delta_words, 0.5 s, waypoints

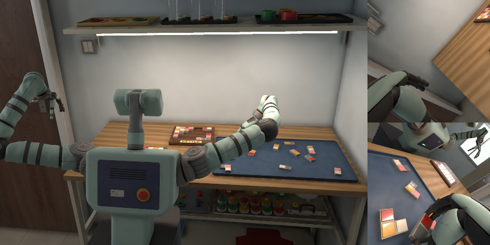R 281 741 1407, -4 100 -1, -99 -4 -14, 45, tips 13 11 104, 18 68 105, 3 68 105. L -587 551 1347, 0 100 -1, -14 0 -99, 81, tips 13 10 103, 18 -89 104, 3 -90 105. Base. Camera 1643, -1 41 91, 100 3 0

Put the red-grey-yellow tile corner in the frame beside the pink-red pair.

R left 156 up 7 away 124 cw 10 tipleft 5 close 14t501509499i500494499m500496499 L right 0 tipaway 0 B500500500
